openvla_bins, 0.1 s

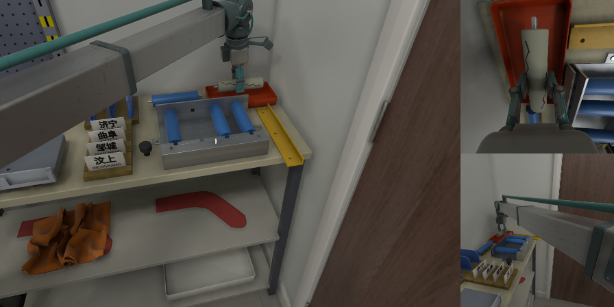R 25 -218 971, 4 70 71, 23 69 -69, 34. Base. Camera 522, 1 -76 -65

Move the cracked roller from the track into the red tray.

128 132 132 128 128 128 71 128 128 128
